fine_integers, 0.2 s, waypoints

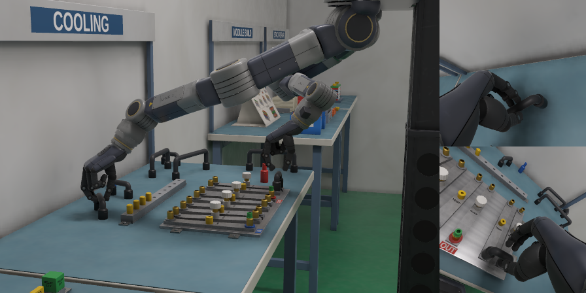R 286 -24 86, 1 0 -100, 100 -2 1, 22, tips 15 28 124, 24 64 126, 7 65 126, -10 40 62, -22 40 56. L 693 296 48, 0 0 -100, -82 -58 0, 14, tips 15 -30 125, 24 -59 126, 6 -59 126, -10 -40 66, -22 -39 59. Base. Camera -1 1626 440, 27 -95 -18, -96 -27 0
28591,-2380,8560,22460,21938,141,2204,1461,2751,12427,2380,6441,12573,707,6468,12576,-987,3998,6235,-2168,3968,5560,69310,29579,4777,27895,-14451,49,1352,1473,-3036,12502,2401,-5853,12614,646,-5923,12601,-994,-4016,6612,-2168,-3910,5929,0,0,0

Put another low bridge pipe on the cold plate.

28691,-5220,11623,23484,20834,119,2568,1474,2678,12426,2379,6727,12573,715,6763,12502,-988,4002,6387,-2160,3968,5713,69284,29557,4697,27887,-14447,37,0,1573,-3536,12302,2301,-5453,12414,646,-5823,12401,-994,-4016,6512,-2149,-3910,5932,2,-3,-5
